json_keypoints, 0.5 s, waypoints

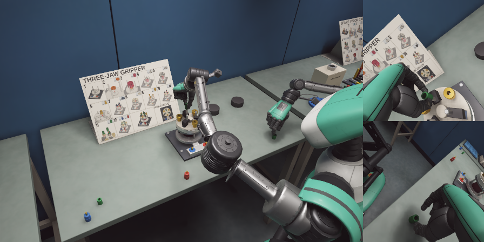R 361 -279 52, 0 0 -100, 13 99 0, 16, tips 15 25 124, 15 69 126, 6 44 74, -10 40 66, -21 39 60. L 687 -20 181, -1 -2 -100, -93 37 0, 4, tips 15 -32 125, 16 -57 126, 7 -44 66, -10 -41 59, -22 -41 53. Base. Camera 107 734 840, 49 -61 -62, -77 -64 2
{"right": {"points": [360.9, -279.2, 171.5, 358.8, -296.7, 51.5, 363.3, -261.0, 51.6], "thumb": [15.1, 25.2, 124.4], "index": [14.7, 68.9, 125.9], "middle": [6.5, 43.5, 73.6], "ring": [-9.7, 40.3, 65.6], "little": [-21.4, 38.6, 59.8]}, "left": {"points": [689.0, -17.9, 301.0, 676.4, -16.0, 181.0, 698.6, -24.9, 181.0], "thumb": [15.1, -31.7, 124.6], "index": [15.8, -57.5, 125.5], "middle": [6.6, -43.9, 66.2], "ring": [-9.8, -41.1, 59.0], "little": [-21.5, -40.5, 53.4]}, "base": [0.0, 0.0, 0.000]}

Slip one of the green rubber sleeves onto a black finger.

{"right": {"points": [361.2, -279.3, 171.4, 358.9, -296.7, 51.3, 363.6, -261.2, 51.4], "thumb": [15.5, 25.6, 124.4], "index": [14.5, 68.7, 125.8], "middle": [6.4, 43.3, 73.0], "ring": [-9.8, 40.4, 65.4], "little": [-21.0, 39.1, 59.5]}, "left": {"points": [689.2, -18.0, 298.5, 678.5, -16.8, 178.6, 697.1, -24.3, 178.5], "thumb": [16.1, -36.7, 122.6], "index": [16.9, -53.4, 124.5], "middle": [6.6, -43.9, 67.2], "ring": [-9.8, -41.3, 60.0], "little": [-21.5, -40.5, 54.4]}}
